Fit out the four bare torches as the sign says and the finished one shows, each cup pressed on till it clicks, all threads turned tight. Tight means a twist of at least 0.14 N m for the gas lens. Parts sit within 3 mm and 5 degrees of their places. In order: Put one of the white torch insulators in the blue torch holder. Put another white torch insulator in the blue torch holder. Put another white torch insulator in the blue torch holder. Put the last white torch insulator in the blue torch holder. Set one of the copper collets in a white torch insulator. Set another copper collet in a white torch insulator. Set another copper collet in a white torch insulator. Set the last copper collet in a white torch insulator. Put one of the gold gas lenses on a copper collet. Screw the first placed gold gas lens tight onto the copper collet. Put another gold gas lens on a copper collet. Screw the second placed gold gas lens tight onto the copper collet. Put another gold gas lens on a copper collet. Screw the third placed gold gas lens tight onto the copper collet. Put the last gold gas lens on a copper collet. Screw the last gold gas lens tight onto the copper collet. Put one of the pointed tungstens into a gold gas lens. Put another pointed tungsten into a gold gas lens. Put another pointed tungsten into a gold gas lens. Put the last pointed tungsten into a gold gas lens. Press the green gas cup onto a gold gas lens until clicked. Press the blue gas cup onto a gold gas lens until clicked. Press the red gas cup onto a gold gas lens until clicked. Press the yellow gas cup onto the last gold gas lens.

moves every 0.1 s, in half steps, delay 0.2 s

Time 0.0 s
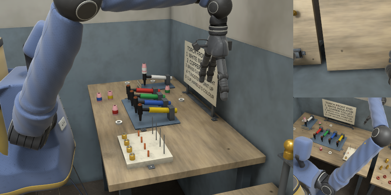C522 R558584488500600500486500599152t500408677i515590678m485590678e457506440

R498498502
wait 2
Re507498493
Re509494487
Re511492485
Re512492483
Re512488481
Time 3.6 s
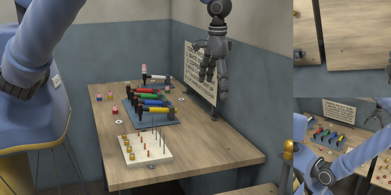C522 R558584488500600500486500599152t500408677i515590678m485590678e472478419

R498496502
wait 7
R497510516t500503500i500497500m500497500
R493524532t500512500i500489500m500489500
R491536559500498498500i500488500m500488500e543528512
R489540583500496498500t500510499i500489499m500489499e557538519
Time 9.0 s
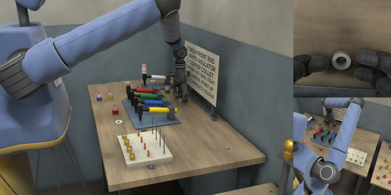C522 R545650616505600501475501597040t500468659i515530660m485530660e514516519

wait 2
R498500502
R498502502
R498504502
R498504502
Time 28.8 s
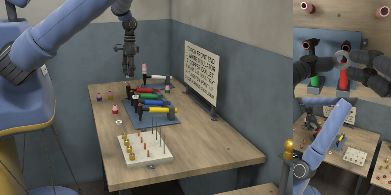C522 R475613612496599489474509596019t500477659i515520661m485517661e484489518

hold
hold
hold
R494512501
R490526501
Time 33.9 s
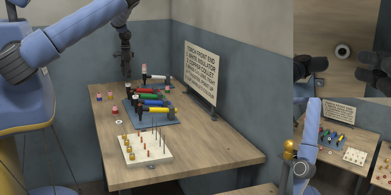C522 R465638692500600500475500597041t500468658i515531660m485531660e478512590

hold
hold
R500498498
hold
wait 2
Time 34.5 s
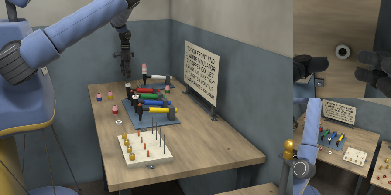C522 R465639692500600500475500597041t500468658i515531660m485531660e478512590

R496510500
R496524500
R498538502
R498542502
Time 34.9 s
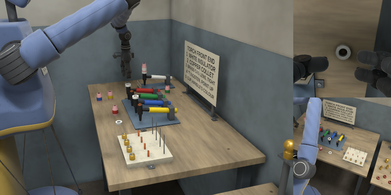C522 R465640692500600500475500597041t500468658i515531660m485531660e478512590

R496534500
R496522500t500507500i500496500m500496500
R498516500t500508500i500495500m500495500
R498514500i500495500m500495500e500508504
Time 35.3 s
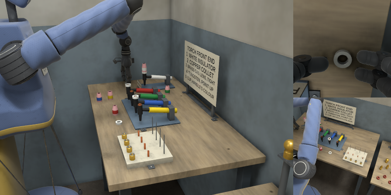C522 R465649692500600500475500597039t500469658i515531660m485530660e480519592

Rt500503500i500495500m500495500
R498500498i500495500m500495500
Ri500495500m500495500
R498498500t500502500i500495500m500495500
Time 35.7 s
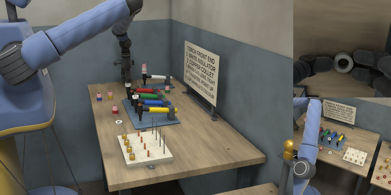C522 R465651692500600500475500597026t500476658i515524660m485524660e480519593

Rt500503500i500495500m500495500
Rt500499500i500495500m500495500
Rt500500499i500499500m500499500
Rt500502498i500499498m500498498
Rt500506497i500498498m500498498
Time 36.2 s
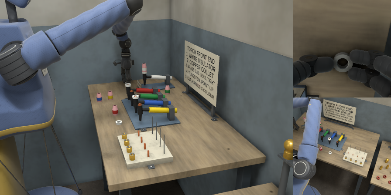C522 R465651692500600500475500597022t500475659i515519660m485519661e480519593

Ri500497498m500496498
Rt500506498i500495499m500495498
hold
R498494500i500495498
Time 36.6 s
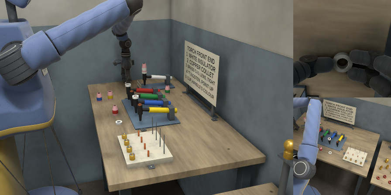C522 R465651692500600500475500597020t500477658i515520660m485520660e480519593

R498482498
R501466494
R505452470
R507444442
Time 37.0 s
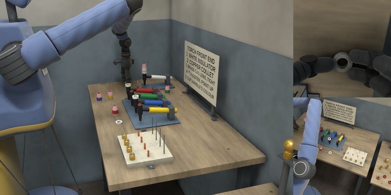C522 R465648691500600500475500597020t500477658i515520660m485520660e480517592

R513444419t500504499i500496498m500496498e523456420
R514448405e524456410
R515452399m500495498e524460402
R517456397t500505498i500495498e521466399
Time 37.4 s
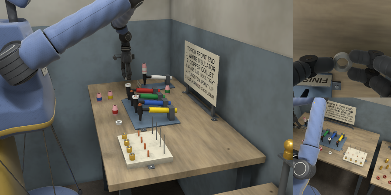C522 R468637676500600501474500597020t500477658i515520660m485520660e484508575

R515458397t500506498e519470399
R515460397m500494498e515472397
R515462397i500494497e511472397
R515464395m500494497e507476396
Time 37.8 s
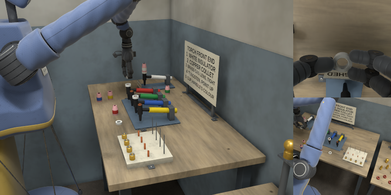C522 R471629656501600501474499597020t500477658i515520660m485520660e487502558

R515466395e503478394
R517468395e499482392
R517468395e495484391
R515468395e491486391
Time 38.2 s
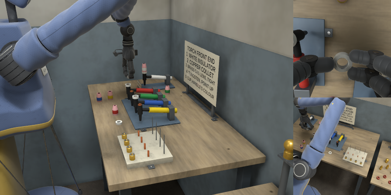C522 R474622634500600501474499597020t500477658i515520660m485520661e488496535

R515470395e487488389
R515474395e485494390
R515478397e483498392
R514484405e480502400
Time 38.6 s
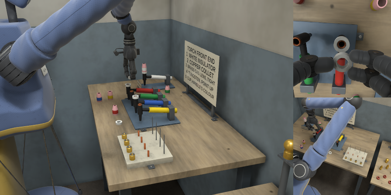C522 R478615611500600501474499597020t500477658i515520660m485520661e485492510

R510492427e484506426
R506500454e494510455
R502502480e500506480
hold
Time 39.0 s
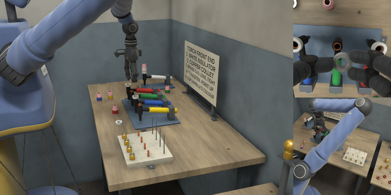C522 R480613592500600501475499597020t500477658i515520660m485520661e481492489

hold
hold
hold
hold
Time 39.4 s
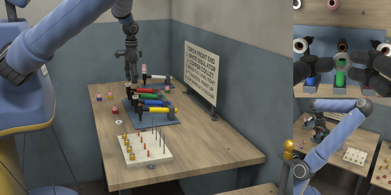C522 R481614590500600500475500597020t500477658i515520660m485520661e481493487

hold
R498496504
hold
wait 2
R494512499
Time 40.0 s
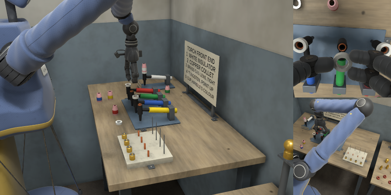C522 R481613591500600500475500597020t500477658i515520660m485520661e481493487

R490526497
R488538497
R488542499500498502500
R492536499e516522505
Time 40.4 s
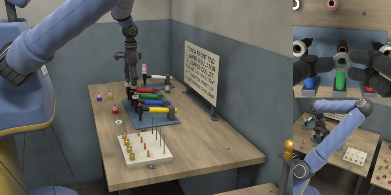C522 R480619590500600500475500597020t500477658i515520660m485520661e483495488

R494526499500500500500
R496516502
R498512502
R498506502
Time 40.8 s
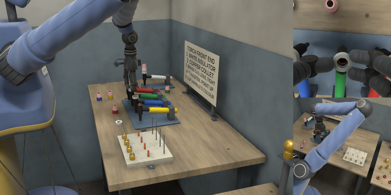C522 R479625590499600500474500597020t500477658i515520660m485520661e486499489

hold
hold
R498498502
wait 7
Rt500504499i500496498m500495498
Rt500501500i500499500m500499500
Rt500499500i500501500m500501500
Rt500498500i500503500m500503500
Rt500496500i500504500m500504500
Rt500495500i500505500m500505500
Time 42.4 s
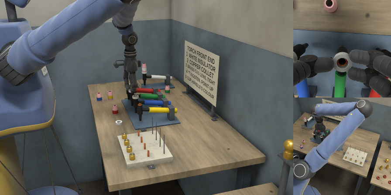C522 R479626590500600500474500597022t500476659i515520660m485520661e486499490

hold
Rt500499500i500503500m500503500
hold
Rt500501500
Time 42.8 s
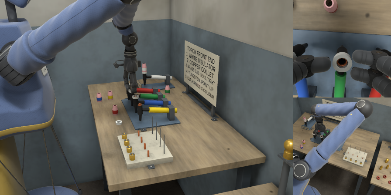C522 R479626590499600500474500597031t500471658i515525660m485525661e486499490

R498494502
R498486502
R498476502t500496500i500505499m500505499
R498460500
R498452500t500496500
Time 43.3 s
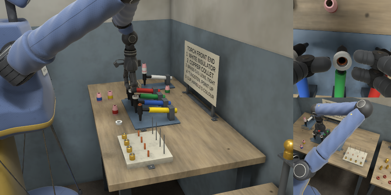C522 R479624590500600500474500597032t500472658i515527660m485527660e485498489

R496456502i500502500m500502500
R496470504e487484493
R498484502
R498494502
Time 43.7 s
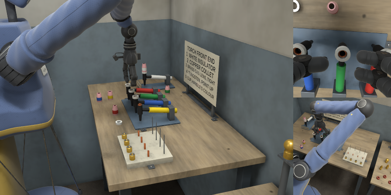C522 R479616590500600500474500597040t500468658i515531660m485531660e482495487

hold
hold
B500500498
B498497489
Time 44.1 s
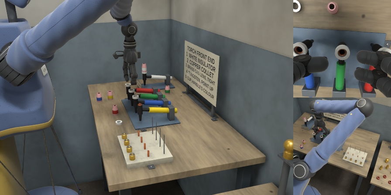C522 R479615590499600500474500597041t500468658i515531660m485531660e481493487

B495493473
B492490456
B489487443
B488485437
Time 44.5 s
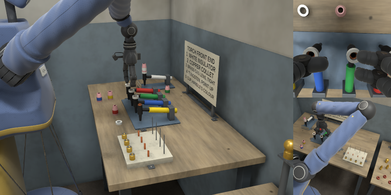C522 R479615577499600500481500598041t500468658i515531660m485531660e473493473

B488485437
B490487443
B492490456
B495494473
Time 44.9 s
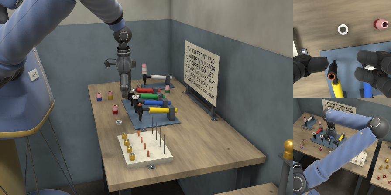C522 R473615544500600500499500600041t500468658i515531660m485531660e449493444

hold
hold
hold
hold
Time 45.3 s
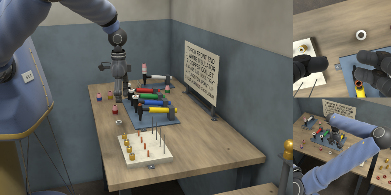C522 R471615537499600500504500600041t500468658i515531660m485531660e443493437

hold
hold
hold
hold
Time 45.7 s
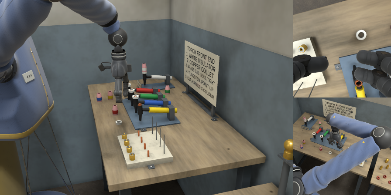C522 R471615536500600500504500600041t500468658i515531660m485531660e442493437

R495514508500494500500
R490532517500488500500
R485552533500480500500
R480566548500472498500e548528546
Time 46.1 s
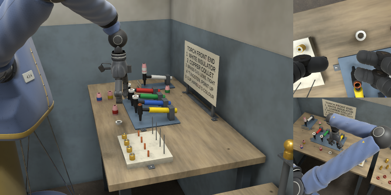C522 R470617537499600500501500600041t500468658i515531660m485531660e443494438

R475572554500470498500e553530557
R477568552500472500500e552534553
R483554537500480500500e541536538
R488536521502490500500e523526518
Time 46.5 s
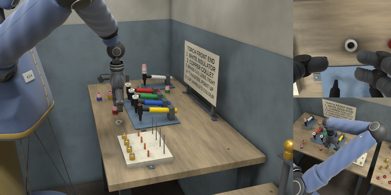C522 R466633548500600499479501598041t500468658i515531660m485531660e456501451

R493516509502496498500e510514503
hold
hold
hold
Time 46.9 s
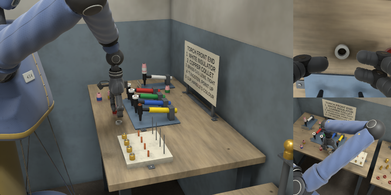C522 R465639551500600500474500597041t500468658i515531660m485531660e459504454

R500510502
R500524502
R500538500
R500542500
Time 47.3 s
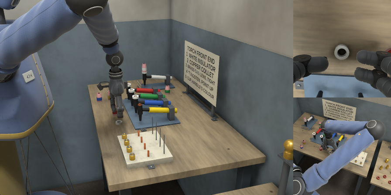C522 R465641551500600500474500597041t500468658i515531660m485531660e461506455

R498534502
R498522502t500506500i500496500m500496500e510516503
R498516502m500495500e506512501
R498514502t500506500i500495500e506512499
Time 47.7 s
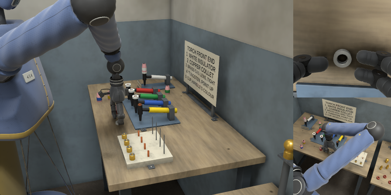C522 R465649551500600500475500597039t500468658i515530660m485530660e464511456

Ri500495500m500495500
Rt500502500i500496500m500495500
R498498502i500496500m500495500
Rt500502500i500496500m500495500
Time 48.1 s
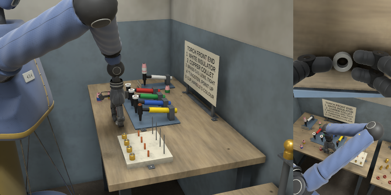C522 R465651551500600500474500597027t500474659i515524660m485524660e465512456

Rt500503500i500496500m500495500
Rt500504500i500496500m500495500
Rt500499500i500501500m500495500
Rt500501499i500499500m500499500
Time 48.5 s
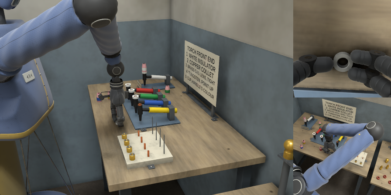C522 R465651551500600500474500597021t500476659i515521660m485519660e465512456

Rt500503498i500498499m500498498
Rt500506497i500496498m500498497
Rt500503498i500498499m500499498
Rt500503499m500498499
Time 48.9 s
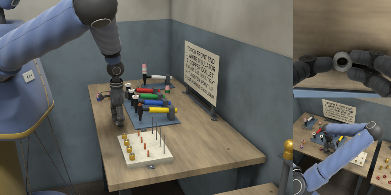C522 R465651551500600500474500597021t500476658i515520660m485519660e465512456

R498494502i500497499m500497499
R498480502t500504499i500496499m500496499
R500462502
R508438501m500495498
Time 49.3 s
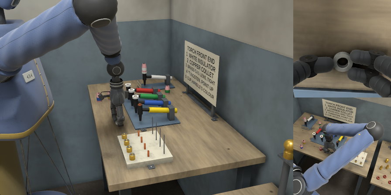C522 R465650551500600500474500597021t500477658i515520660m485519660e464511456

R520416500t500505498i500495498e464452479
R536404499e458446478
R550404498m500495498e460452480
R563410495t500506498m500494498e465460485
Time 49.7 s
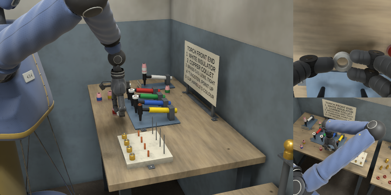C522 R470634550501600500474500597020t500477658i515520660m485519660e457501452

R571418494e473466492
R573432494e482476498
R571446496i500494497e490482505
R552472496
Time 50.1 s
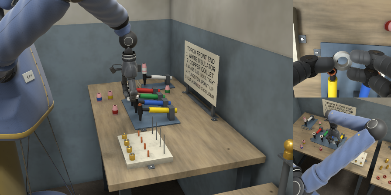C522 R484616548500600500474500597020t500477658i515520660m485518660e451494451

R532494499
R514504499
hold
hold
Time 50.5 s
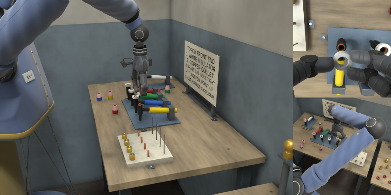C522 R493613547500600500474500597020t500477658i515520660m485518660e451493452

hold
R494510501506500501500
R490526499512500503500
R488538495514500505500
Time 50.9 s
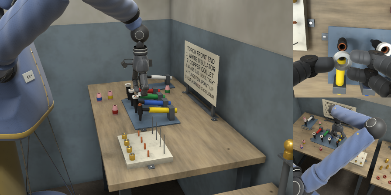C522 R493614547500600500474500597020t500477658i515520660m485518660e451493452

R490540497514500503500e506546452
R494532499510500501500e505536466
R496522502e505522484
R498516502e506516495
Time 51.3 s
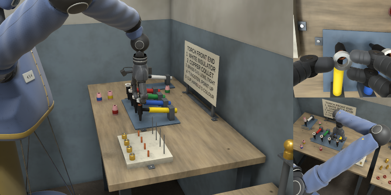C522 R491623547498599511474489596020t500477658i515520660m485518660e452502442

R498512504e506512497
R498506502e504508496
hold
hold
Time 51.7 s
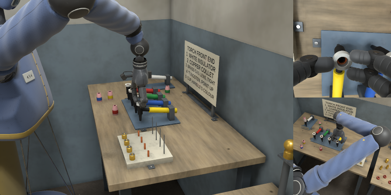C522 R491625547498599511474489596020t500477659i515520660m485518660e453504442

hold
R498500502500500502500t500503499i500497499m500497499
Rt500501500i500499500m500499500
R498500502500500500500t500498500i500502500m500502500
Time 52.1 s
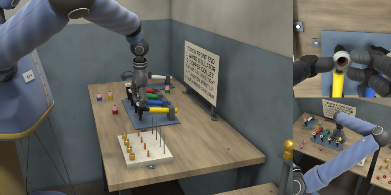C522 R491625547498599511474489596020t500477659i515520660m485518660e453504442

Rt500497500i500503500m500503500
Rt500495500i500505500m500505500
Rt500495500i500505500m500507500
Rt500498500i500503500
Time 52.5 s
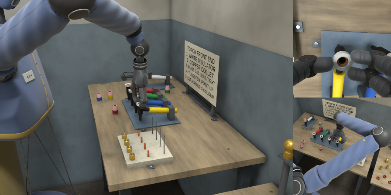C522 R491626547497599511475488596025t500474659i515523660m485521660e453504441

hold
R498496502
hold
R498490502
R498478502
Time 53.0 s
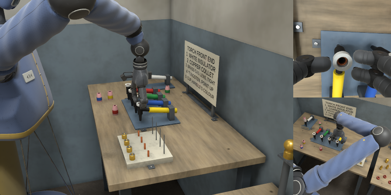C522 R491626547497599511474488596031t500472659i515526660m485526660e453504441

R500466498
R501458488
R502462480
R502476478e481490482
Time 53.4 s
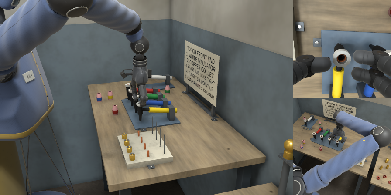C522 R491621546497599511474488596031t500472659i515526660m485526660e450502440

R501488486
hold
R498498500
hold
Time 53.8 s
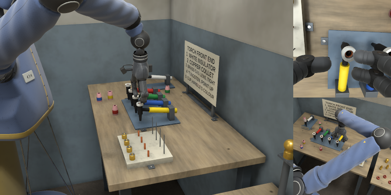C522 R492617542497599511474488596031t500472659i515526660m485526660e448500437

R498498502
hold
Ri500501500
Rt500493508i500508507m500508507
Rt500474518i500527517m500527517
Rt500456520i500550519m500550519
Rt500449511i500555510m500555510
